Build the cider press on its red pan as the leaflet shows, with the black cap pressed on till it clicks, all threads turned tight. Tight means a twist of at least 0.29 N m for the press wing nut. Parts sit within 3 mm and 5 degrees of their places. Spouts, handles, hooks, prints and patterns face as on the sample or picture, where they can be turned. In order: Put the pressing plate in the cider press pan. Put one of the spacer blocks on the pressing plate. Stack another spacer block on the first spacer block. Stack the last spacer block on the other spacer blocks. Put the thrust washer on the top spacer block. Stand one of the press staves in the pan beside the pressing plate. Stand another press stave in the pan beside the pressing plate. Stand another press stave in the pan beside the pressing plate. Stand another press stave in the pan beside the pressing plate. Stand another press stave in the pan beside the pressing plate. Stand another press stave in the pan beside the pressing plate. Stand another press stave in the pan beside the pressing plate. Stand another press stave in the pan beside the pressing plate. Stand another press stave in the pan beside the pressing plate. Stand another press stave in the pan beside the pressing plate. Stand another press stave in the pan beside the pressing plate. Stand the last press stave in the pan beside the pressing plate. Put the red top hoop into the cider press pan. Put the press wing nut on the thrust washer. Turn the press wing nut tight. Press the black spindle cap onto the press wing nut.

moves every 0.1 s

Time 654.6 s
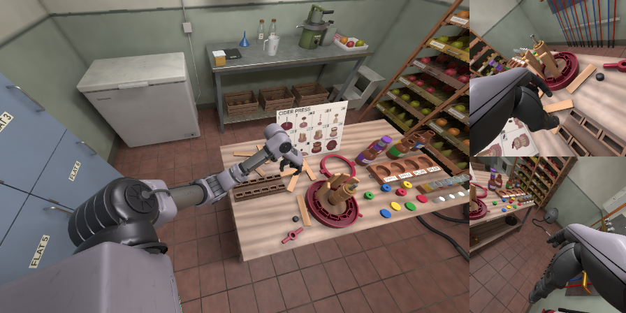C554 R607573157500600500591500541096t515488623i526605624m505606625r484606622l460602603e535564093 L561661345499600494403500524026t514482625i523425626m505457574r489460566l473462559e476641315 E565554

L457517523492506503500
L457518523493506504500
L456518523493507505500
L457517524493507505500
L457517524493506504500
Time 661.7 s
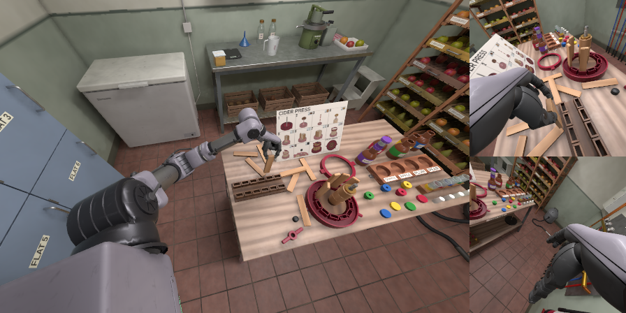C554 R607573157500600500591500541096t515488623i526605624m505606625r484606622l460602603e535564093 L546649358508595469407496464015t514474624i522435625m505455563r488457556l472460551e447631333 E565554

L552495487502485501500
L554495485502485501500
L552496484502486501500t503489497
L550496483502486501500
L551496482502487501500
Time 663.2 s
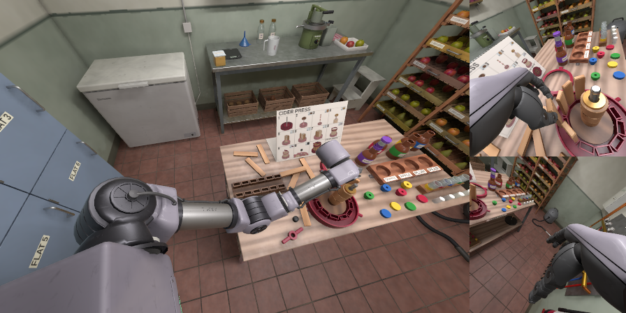C554 R607573157500600500591500541096t515488623i526605624m505606625r484606622l460602603e535564093 L605647335520596482441497420015t515475624i522434625m505455564r488458557l472460552e514627285 E565554

L507502492t501495499m500501503r500501503l500501502
L504501495
hold
hold
hold
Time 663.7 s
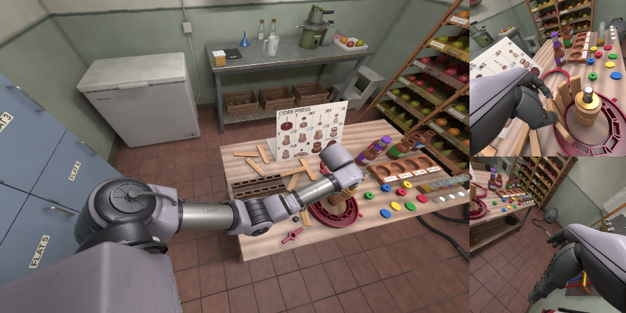C554 R607573157500600500591500541096t515488623i526605624m505606625r484606622l460602603e535564093 L607648333520596482441498420015t515475624i522434625m505456566r488458559l473461553e515626284 E565554

L500500500500501500500
L500501500500502499500
L500501501500502499500
L499502501500502499500
hold
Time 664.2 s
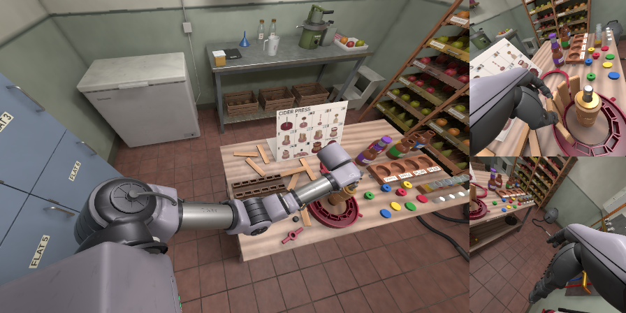C554 R607573157500600500591500541096t515488623i526605624m505606625r484606622l460602603e535564093 L607648333521596482438498421015t515475624i522434625m505456566r488458559l473461553e514627284 E565554

hold
hold
hold
L500500499
L501501499
hold
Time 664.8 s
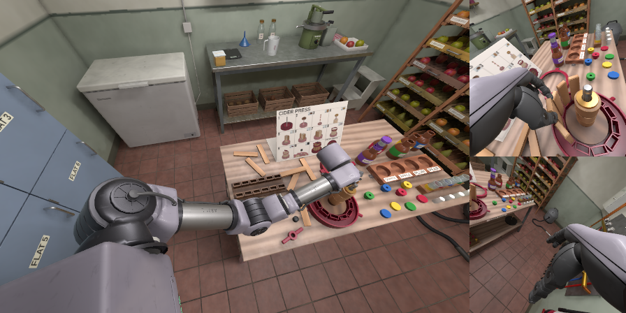C554 R607573157500600500591500541096t515488623i526605624m505606625r484606622l460602603e535564093 L607649333521596482438498422015t515475624i522434625m505456566r488458559l473461553e514627284 E565554

L501501499
L500503499
L500505500
L500506501
L500500500i499506499m500500501l500500501
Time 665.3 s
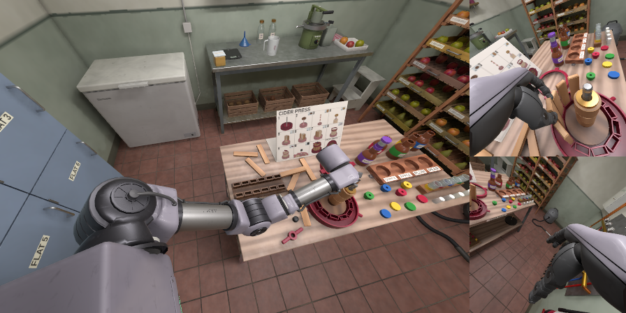C554 R607573157500600500591500541096t515488623i526605624m505606625r484606622l460602603e535564093 L607650333521596482438499422015t515475624i522434625m505456566r488458559l473461553e514627284 E565554

Lt500495499
Lm500500499
Ll500500499
Lr500500499
hold
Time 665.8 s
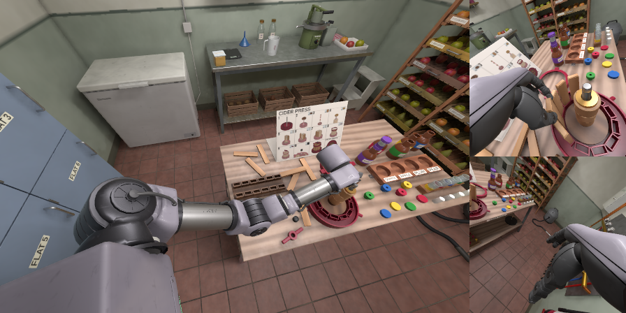C554 R607573157500600500591500541096t515488623i526605624m505606625r484606622l460602603e535564093 L607650333521596482438498422015t514475624i522434626m505456566r488458558l473461553e514627284 E565554

Lt502496499i500505498
L500498500m500500501r500500501l500500501
L500497500
L500496500t501495499i500504499
L500497500
